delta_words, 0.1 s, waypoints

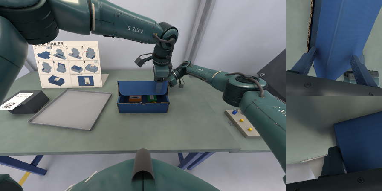R 85 366 499, -81 58 -12, 10 -7 -99, 0. L 66 261 379, 0 98 19, -2 -19 98, 71. Base. Head 0 41. Camera 407, 0 66 75, 100 0 0

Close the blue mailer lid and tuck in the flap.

R away 1 cw 1 L down 3 away 3 tipaway 1 close 1 B500500500 E496498
